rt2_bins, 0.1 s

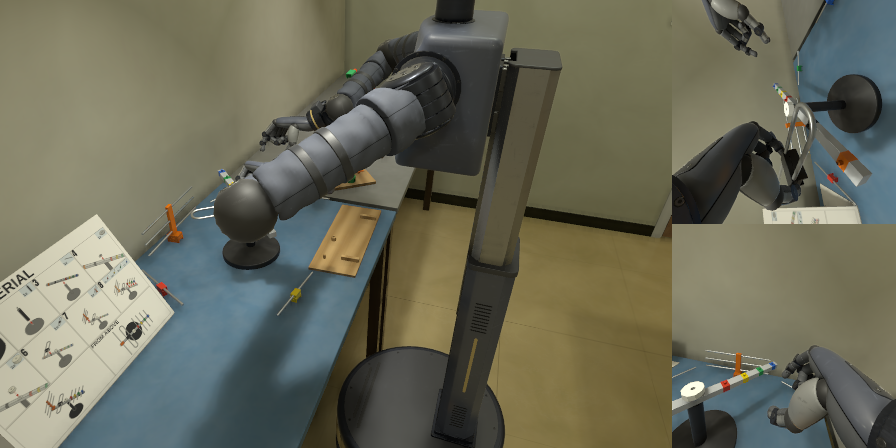R 505 -93 237, 37 43 -82, 93 -17 33, 29, tips 15 17 124, 15 77 125, 6 44 75, -10 40 66, -22 39 60. L 461 163 222, 56 46 -69, -64 77 0, 28, tips 15 -15 124, 16 -71 125, 6 -45 63, -10 -43 56, -22 -42 51. Camera -51 993 792, 27 -79 -55, -95 -32 0

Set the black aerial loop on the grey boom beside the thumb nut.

0 128 128 128 128 128 128 178 128 128 128 128 128 128 128 128 128 128 128 128 128 128 128 128 116 124 127 129 138 220 128 128 128 128 128 128 128 128 128 128 128 128 128 128 128
